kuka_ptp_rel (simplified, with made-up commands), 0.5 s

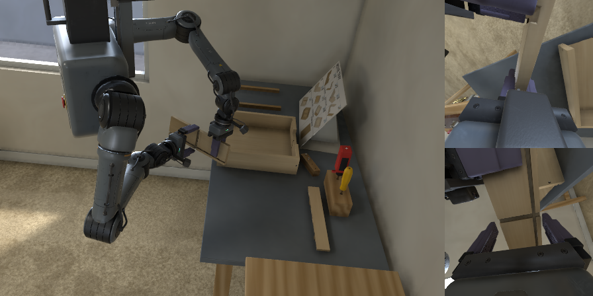R joints -18 17 -55 119 27 -12 -97, 353 60 176, 84 51 -18, -16 -9 -98, 94. L joints 93 7 -113 90 -63 13 -66, 422 -24 162, -15 -9 -98, 85 50 -18, 19. Torso joints 500. Base. Camera -115 -1225 1192, 34 72 -61, 93 -36 8

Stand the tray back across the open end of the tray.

R: PTP_REL {A1 0.09, A2 14.57, A3 6.34, A4 10.42, A5 -3.59, A6 -11.09, A7 2.65}
R: GRIP(64.0)
L: PTP_REL {A1 0.42, A2 1.07, A3 -1.53, A4 -5.14, A5 0.00, A6 2.76, A7 -4.85}
L: GRIP(0.4)
